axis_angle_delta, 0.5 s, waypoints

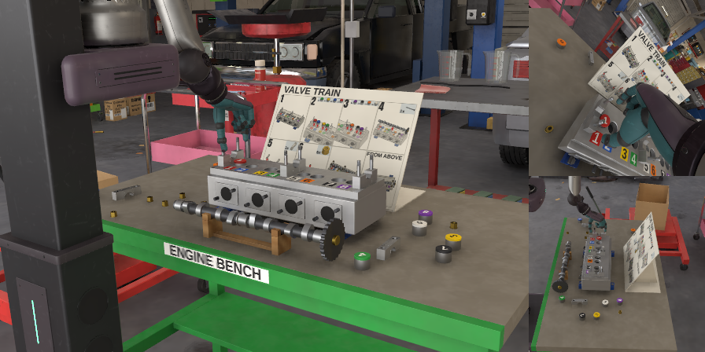R 458 38 169, 11 -10 -99, 99 2 11, 48, tips 16 1 124, 15 86 126, 6 44 74, -10 41 65, -22 40 58. Base. Camera -714 -904 499, 78 57 -27, 58 -81 -3

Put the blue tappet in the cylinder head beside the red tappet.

position: -4.7 11.9 3.9; rotation: 0.10 0.15 0.98 13.7; gripper: 4.2; thumb: -0.1 0.6 0.0; index: 0.0 0.1 0.0; middle: 0.0 0.0 0.0; ring: 0.0 0.0 0.1; little: 0.1 -0.1 0.1
base: 0.0 0.0 0.0
